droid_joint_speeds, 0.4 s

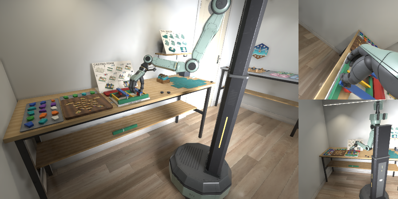R joints -17 12 88 27 -76 -49, 554 257 101, -1 0 -100, 42 91 -1, 41, tips 26 25 149, 31 85 150, 8 85 149, -14 48 80. Torso joints 832. Base. Camera -39 1166 488, 43 -81 -39, -88 -47 1

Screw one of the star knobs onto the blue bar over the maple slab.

[0.08, 0.10, -0.14, 0.04, 0.00, -0.09, 0.70, -0.009, 0.006, -0.002, 0.000, 0.000, 0.000, 0.000, 0.000, 0.000, 0.000, 0.000, 0.000, 0.000, -0.001, 0.000, 0.002]
